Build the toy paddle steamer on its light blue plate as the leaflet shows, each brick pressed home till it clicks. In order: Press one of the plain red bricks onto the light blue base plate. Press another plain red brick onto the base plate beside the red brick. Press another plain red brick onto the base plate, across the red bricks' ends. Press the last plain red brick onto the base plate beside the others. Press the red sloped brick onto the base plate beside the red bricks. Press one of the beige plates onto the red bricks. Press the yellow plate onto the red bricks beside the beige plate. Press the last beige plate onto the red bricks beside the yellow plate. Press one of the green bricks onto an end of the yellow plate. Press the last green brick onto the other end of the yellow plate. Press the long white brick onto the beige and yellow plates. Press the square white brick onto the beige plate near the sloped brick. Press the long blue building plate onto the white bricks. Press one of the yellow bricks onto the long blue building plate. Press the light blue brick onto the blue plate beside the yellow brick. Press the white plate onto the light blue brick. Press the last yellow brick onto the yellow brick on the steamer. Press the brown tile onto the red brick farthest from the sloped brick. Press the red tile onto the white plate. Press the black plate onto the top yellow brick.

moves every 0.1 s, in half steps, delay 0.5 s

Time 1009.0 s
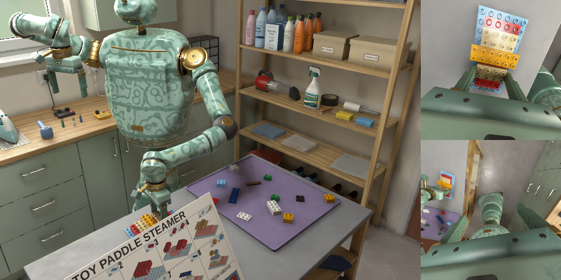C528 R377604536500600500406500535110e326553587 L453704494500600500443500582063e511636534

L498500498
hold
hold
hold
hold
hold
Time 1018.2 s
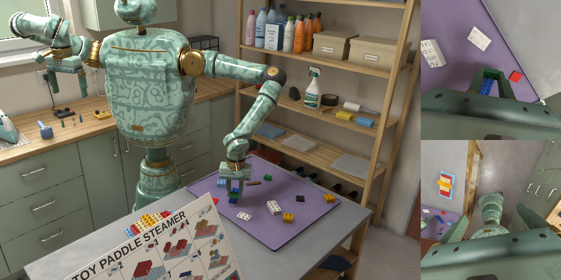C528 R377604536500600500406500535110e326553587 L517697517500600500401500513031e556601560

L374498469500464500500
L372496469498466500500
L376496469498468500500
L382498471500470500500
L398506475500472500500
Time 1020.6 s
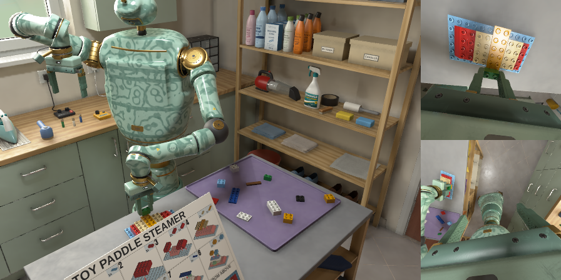C528 R377604536500600500406500535110e326553587 L441700498500600500418500443031e503638532

L500498500
hold
hold
hold
hold
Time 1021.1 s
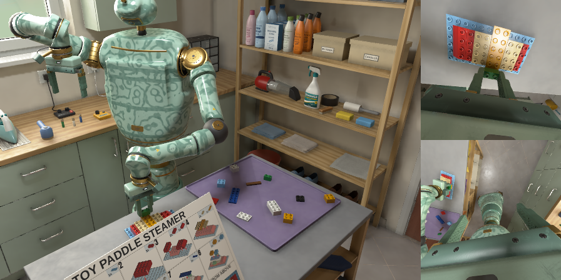C528 R377604536500600500406500535110e326553587 L441701497500600499418500443031e503638532

L500498500
L498496500
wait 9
L500506500
L500510502
L500512502
L500510502
L500512500
L500514500
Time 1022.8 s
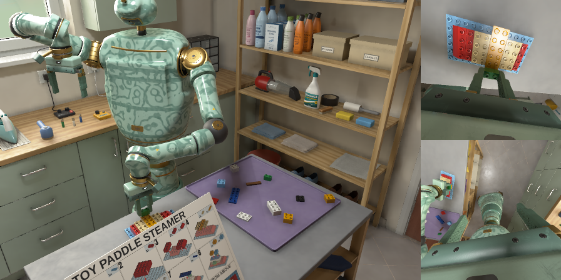C528 R377604536500600500406500535110e326553587 L440701497500600499418500443031e502638532

hold
hold
hold
L500506502
L502502502500500500510
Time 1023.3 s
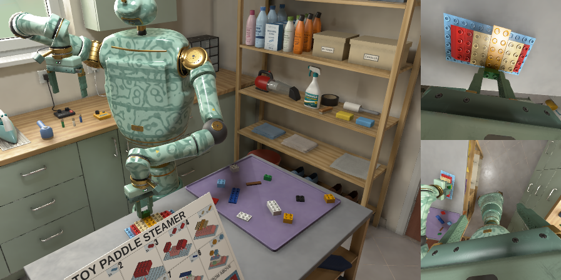C528 R377604537500600500406500535110e326553587 L440703497500600499418500443031e502639533

L500500502
hold
hold
hold
hold
hold
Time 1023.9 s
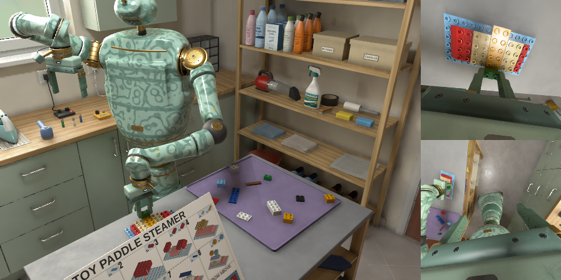C528 R377604536500600500406500535110e326553587 L440703497501600499418500443032e502639533

hold
L502476502
L508454504
L540454522500496500500
L576470543502492500489
L603486557502488500500
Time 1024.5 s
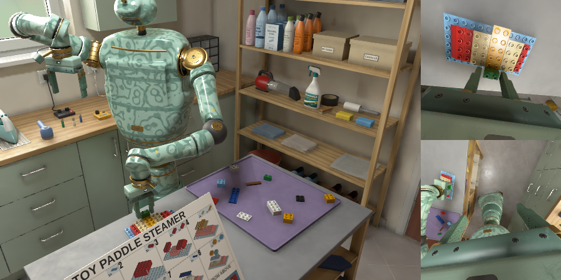C528 R377604536500600500406500535110e326553587 L440703497500600499418500443041e502639533

L611498561502486500500
L613506565502486500500
L613506565502486500500
L613506565502486500500
L615506563500486498500
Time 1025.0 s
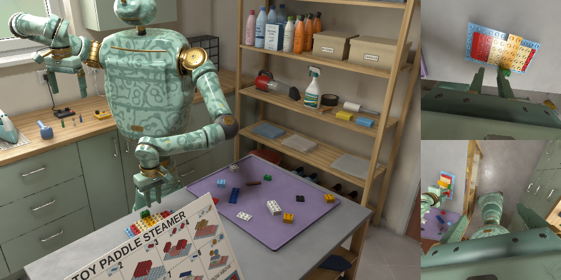C528 R377604536500600500406500535110e326553587 L454694505500600499421499439030e518633536

L615506563500488498500
L613504565502488500500
L613504565502486500500
L613504563500486500500
L613504563500488500500
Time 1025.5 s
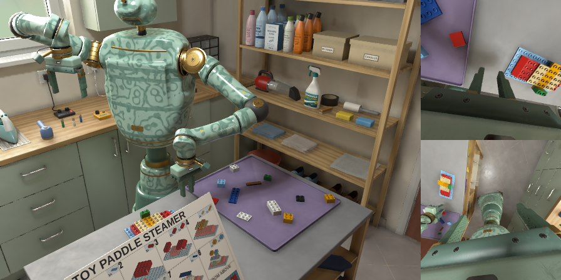C528 R377604536500600500406500535110e326553587 L480695520500600499428499430030e541624548

L613504563500488500500
L609504563500486500500
L611504565502486500500
L613504565502488500500
L613504563500488500500
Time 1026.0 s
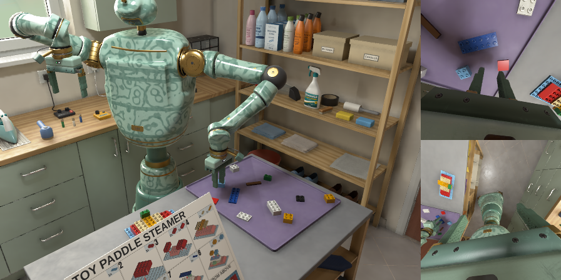C528 R377604536500600500406500535110e326553587 L509696536500600499437499422030e557598562

L609504563500488500500
L601506559500488498500
L579514547500492498500
L550520529500494500500
L524520514
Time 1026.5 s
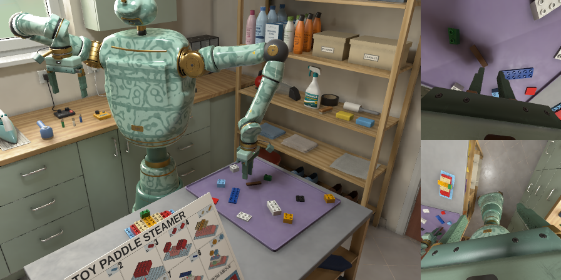C528 R377604536500600500406500535110e326553587 L538697553500600500446500416030e558576567

L508514504
L500508500
L498504500
hold
L500500500
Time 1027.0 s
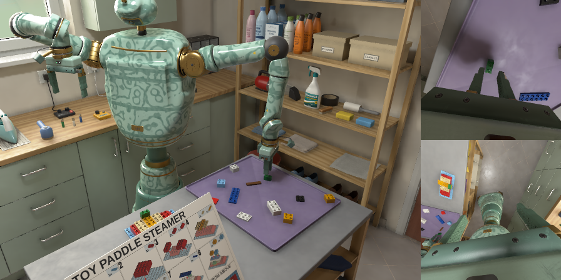C528 R377604536500600500406500535110e326553587 L558701564500600500453500412030e558574570

hold
hold
hold
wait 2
L498500500
hold
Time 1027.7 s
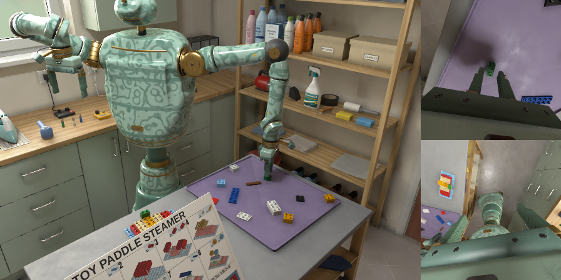C528 R377604536500600500406500535110e326553587 L559702564500600500453500412030e559576570

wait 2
L500508500
L500518500
L500524500
L500522498500502500500
L500516500
hold
L500502500
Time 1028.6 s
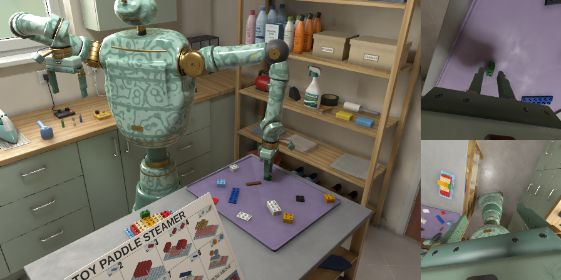C528 R377604536500600500406500535110e326553587 L558704564500600500453500412030e559577570

L500500500
hold
hold
L500500500500500500478
hold
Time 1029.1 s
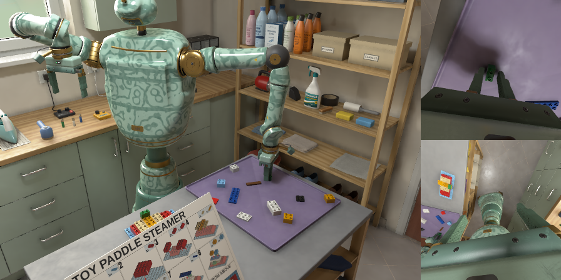C528 R377604536500600500406500535110e326553587 L558708564500600500453500412030e560581570

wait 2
L500496502
L500494502
L500484500
L500468500
L484456488500508500500
L456452466500524500500
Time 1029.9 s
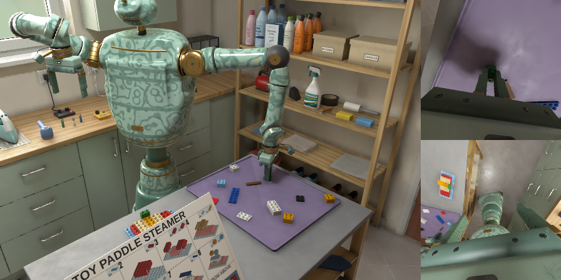C528 R377604536500600500406500535110e326553587 L558708564500600500453500412015e560582570

L429462447500538500500
L411478431500546500500
L403490425500550500500
L401494423500554500500
L401494423500554502500
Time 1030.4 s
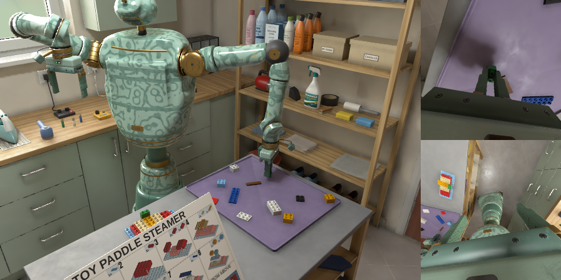C528 R377604536500600500406500535110e326553587 L556701562500600500449500414015e558573569

L399494421500554502500
L399492421500554502500
L399492419500554500500
L399494421500554500500
L401494421500554500500e476664498
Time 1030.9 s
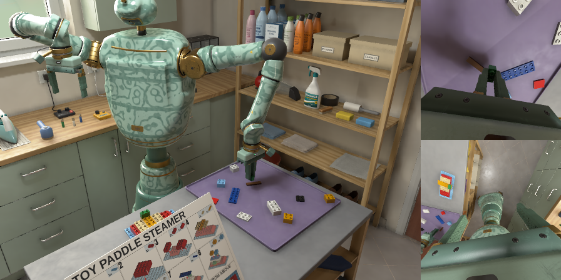C528 R377604536500600500406500535110e326553587 L535697546501600500419501441015e555575562

L399494421498556500500e448652477
L399494421498556500500e428626459
L399494421498556500500
L401494423498554500500
L401494423498554500500
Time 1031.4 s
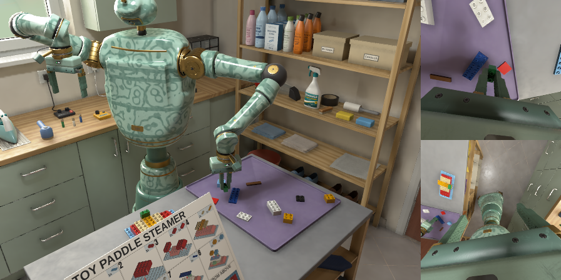C528 R377604536500600500406500535110e326553587 L509695525500600501401500486015e557601562

L399494421498556500500
L401494421496554498500
L403496423496550498500
L413500433496546500500
L431510447498540500500
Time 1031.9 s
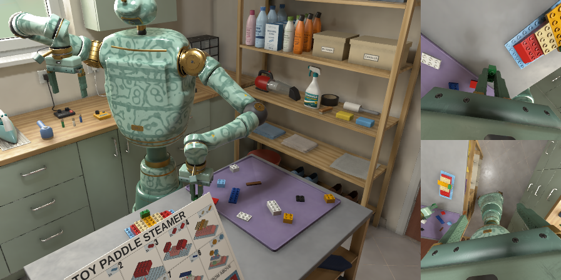C528 R377604536500600500406500535110e326553587 L483694505499600501406499535015e538632551

L458524462498528500500
L482538482
L500536496496502498500
L506524500
hold
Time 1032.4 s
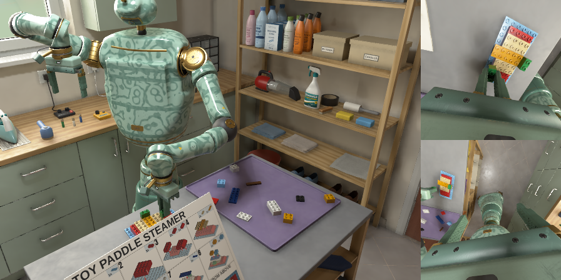C528 R377604536500600500406500535110e326553587 L458693485500600501433499574015e509638535

hold
L502502500
hold
hold
hold
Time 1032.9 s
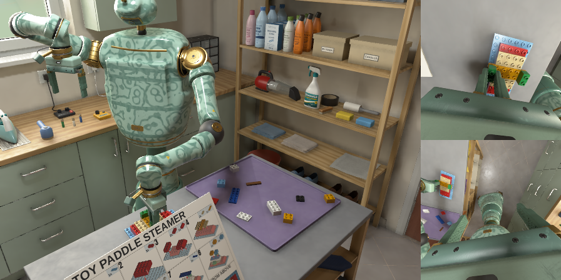C528 R377604536500600500406500535110e326553587 L452700480500600500443500582015e499640533

L502500502
L502502504
L502502504
hold
L502500500
hold
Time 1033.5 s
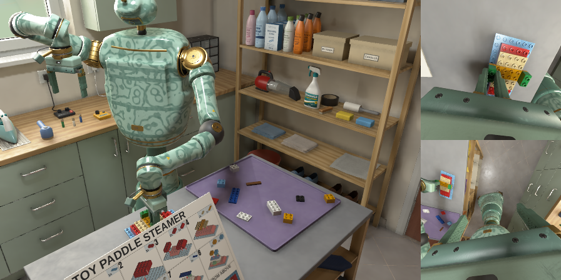C528 R377604536500600500406500535110e326553587 L452700480501600500443500582015e499640533

hold
hold
hold
hold
hold
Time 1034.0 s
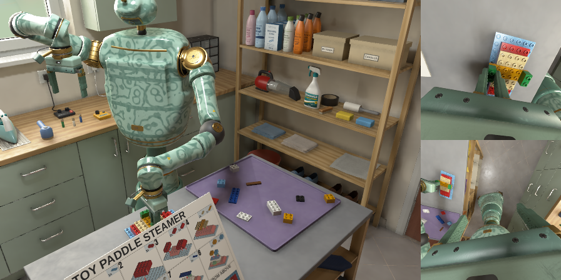C528 R377604536500600500406500535110e326553587 L453701480501600500443500582015e500640534

hold
L498500502
L498502502
L500504502
L500508502
L500510500
L500512500
L500512502
L500512502
L500512502500500500500
hold
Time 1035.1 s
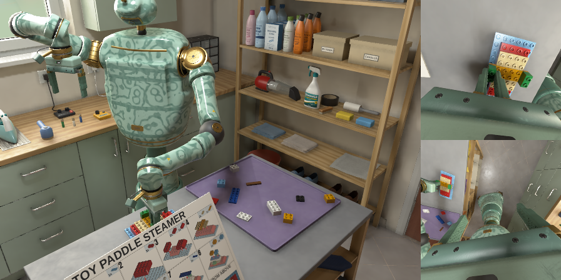C528 R377604536500600500406500535110e326553587 L452702480501600500443500582015e499641534

hold
L500506502
L500502502500500500510
L500500502
hold
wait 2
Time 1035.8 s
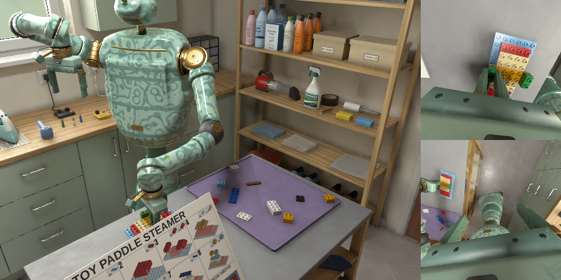C528 R377604537500600500406500535110e326553587 L452702480501600500443501582015e499641534

hold
L502476500
L510454502
L546452514500504500500
L586472527500510500540e584494525
L612490535502512500540e602494541
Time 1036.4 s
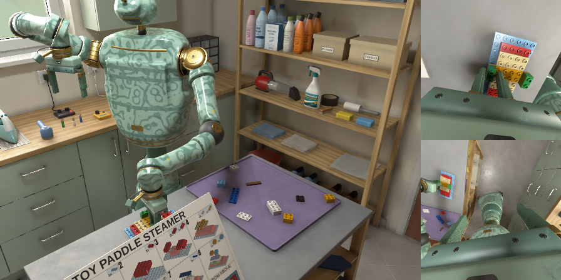C528 R377604536500600500406500535110e326553587 L452702481501600500443501582025e499641534

L622500539502512502540
L624506539502512500512
L626508541500512500500
L624506541500512500500
L626506541502512500500
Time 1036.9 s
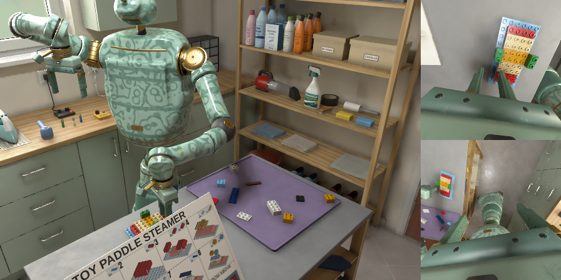C528 R377604536500600500406500535110e326553587 L464694484501600499447501585048e510639536

L626506539502512500500
L624506539500512500500
L624504539500512500500
L626504541500512500500
L624504539500510500500
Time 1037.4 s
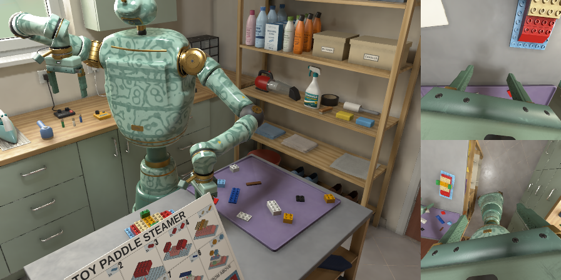C528 R377604536500600500406500535110e326553587 L496695494500600499456501590075e537632550

L622504539500512500500
L618504537500512500500
L612506533498510500500
L588512525498508498500
L558518519500508498500
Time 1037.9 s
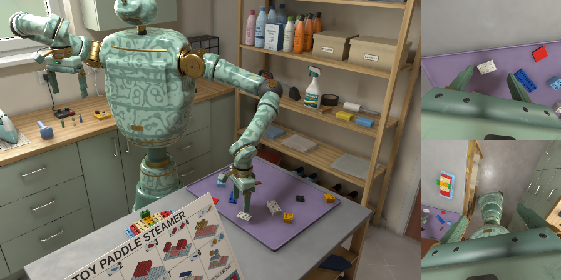C528 R377604536500600500406500535110e326553587 L532697506500600500468500595075e556605562

L530520512
L510516506
L500508500
L498504500
hold
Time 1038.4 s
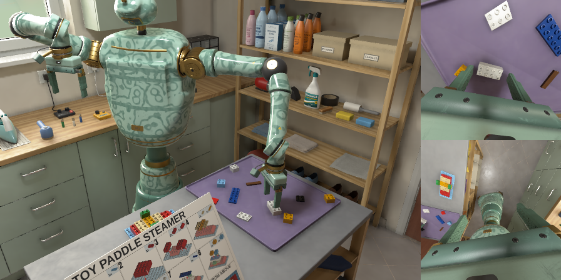C528 R377604536500600500406500535110e326553587 L555699512500600500476500597075e557590560

L500500502
hold
hold
hold
L498510498500502500500
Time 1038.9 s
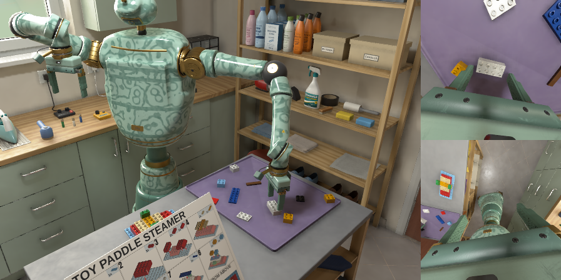C528 R377604536500600500406500535110e326553587 L557702513500600500477500597075e557594561

L496520498500504500500
L496524498
L498522498
L498516500
L500508502
L500502500
hold
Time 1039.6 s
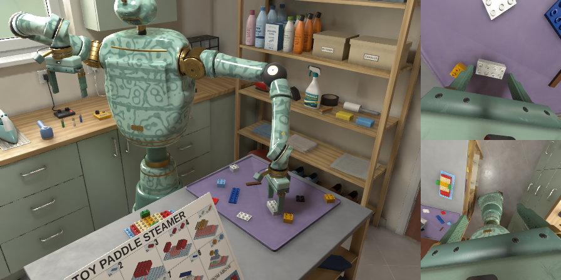C528 R377604536500600500406500535110e326553587 L557705513500600501479499598075e557599562

L500500500
hold
hold
L500500502500502502478
hold
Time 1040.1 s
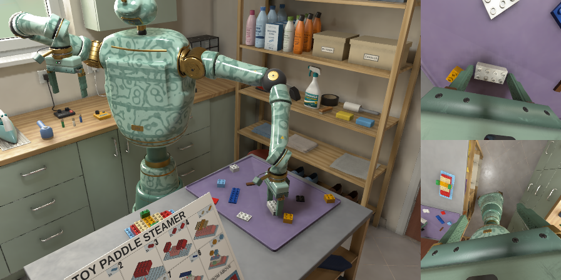C528 R377604536500600500406500535110e326553587 L557708513500600500479500598075e557602563

L500500500500500500500
hold
L500498500
L500496502
L500490502
L500472500
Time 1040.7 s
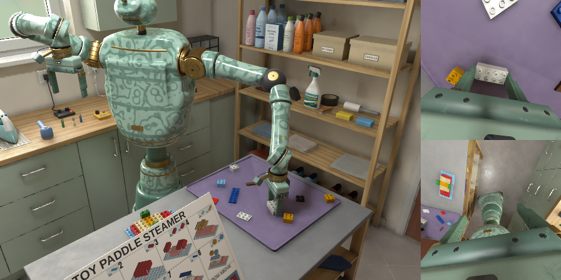C528 R377604536500600500406500535110e326553587 L557708513500600500480500598063e557602563

L494456498500502500500
L460446490500512500500
L422450483500524500500
L390464475500532502500
L374480473502536502500
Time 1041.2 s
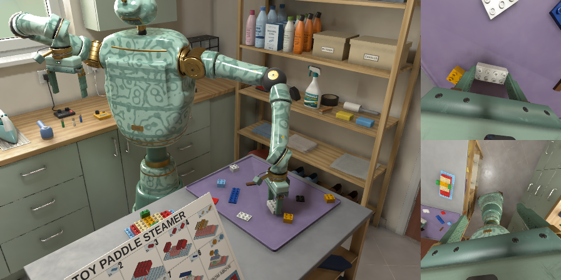C528 R377604536500600500406500535110e326553587 L557707513500600500479500598063e557601563

L370488471500538502500
L372488469498538500500
L370488467500538500500
L366488467500540500500
L366488467500540500500
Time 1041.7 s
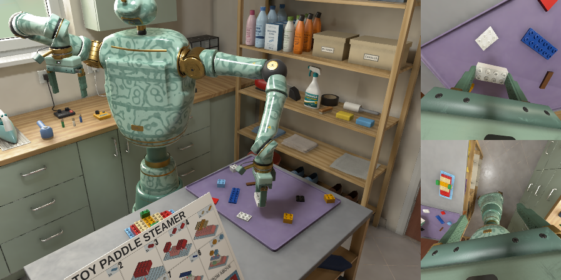C528 R377604536500600500406500535110e326553587 L539696509500600500497500600063e557592560

L366490471498540500500
L368492471498540500500
L372494471500538500500
L370494471500538500500
L372496471498538500500e393538451
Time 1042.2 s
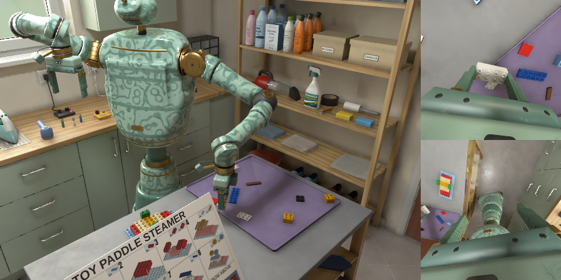C528 R377604536500600500406500535110e326553587 L506693501500600500531500595063e550621559

L372498471498538502500
L374500473498536502500
L392508477498532500500
L418518483498526500500
L454532490500514502500
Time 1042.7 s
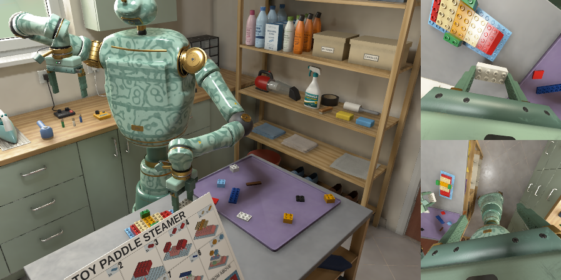C528 R377604536500600500406500535110e326553587 L472692493500600500562499578063e526637544

L484540498
L502532502
L504516502498500500500
hold
L502502502
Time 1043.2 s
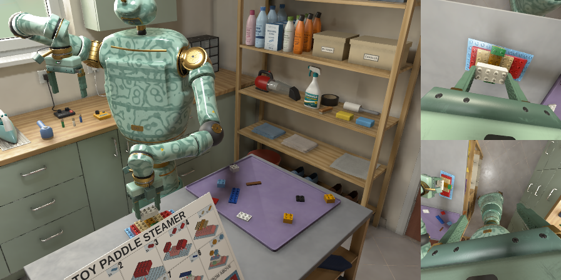C528 R377604536500600500406500535110e326553587 L444694486500600500582500558063e499641534

hold
hold
hold
hold
L498502500
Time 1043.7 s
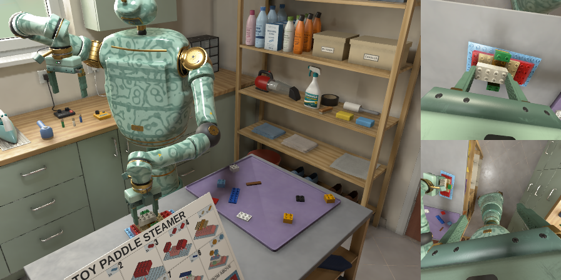C528 R377604536500600500406500535110e326553587 L443700486500600500582500557063e496643535

L498504498
hold
L500500500498498498500
hold
L500500500500500500500
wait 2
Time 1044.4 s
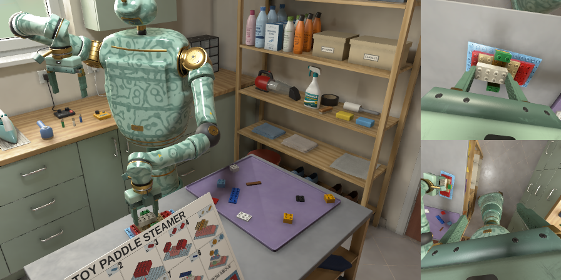C528 R377604536500600500406500535110e326553587 L443700486500600500582500557063e496643535

hold
hold
hold
L500502502
L500508502
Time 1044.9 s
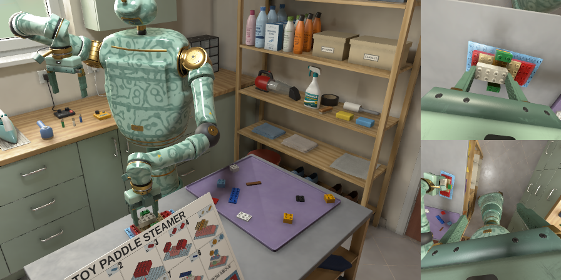C528 R377604536500600500406500535110e326553587 L443700486500600499582500557063e495643535

L500512502
L500512502
L500514502
L500520502
L500526502
L500528502
L500524502
hold
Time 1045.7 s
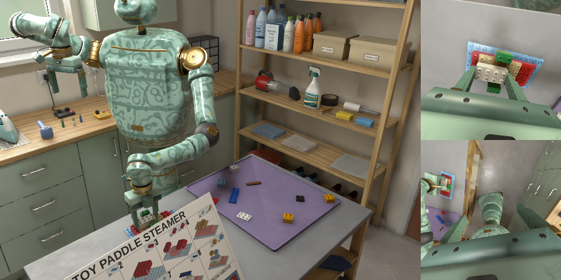C528 R377604537500600500406500535110e326553587 L443701486500600499582500557063e495644536

hold
L500512502
L502502502500500500510
L502498502
hold
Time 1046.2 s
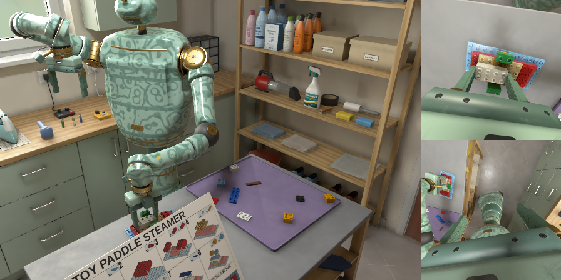C528 R377604537500600500406500535110e326553587 L443702486501600499582500557063e494644536

hold
hold
hold
L500476502
L506456508
L532454532500502500500
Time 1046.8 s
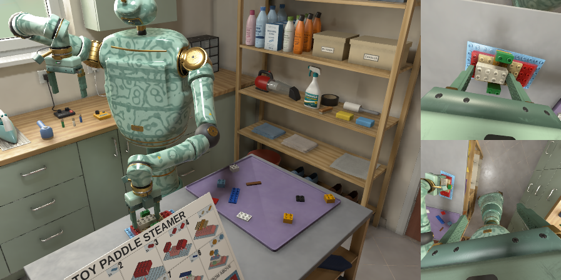C528 R377604536500600500406500535110e326553587 L443702486501600499582500557073e495644536

L559470559502502500473
L579488579502502500500
L587500587502504500500e607500553
L589506589
L589506591502504500500
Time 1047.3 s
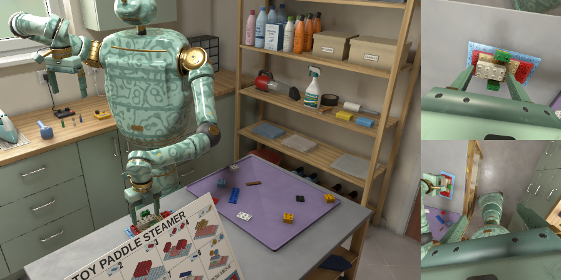C528 R377604536500600500406500535110e326553587 L444698487501600499582500557073e497643535

L589506591
L591506593502502500500
L591506591502502500500
L589506589502504500500
L589506589502504498500
